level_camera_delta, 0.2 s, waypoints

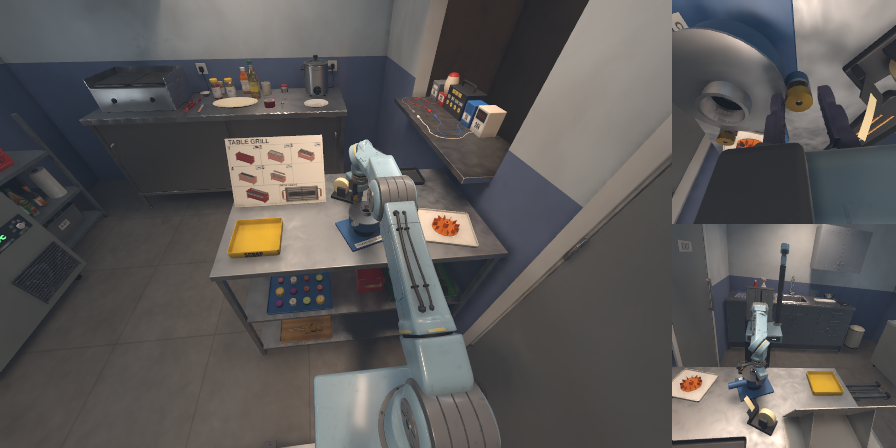R 92 597 757, 0 100 0, -46 0 89, 34. Base. Head -6 44. Camera 1581, 0 70 72, 100 0 0

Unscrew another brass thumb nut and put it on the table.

R493500498500551500500 B500500500 E498499
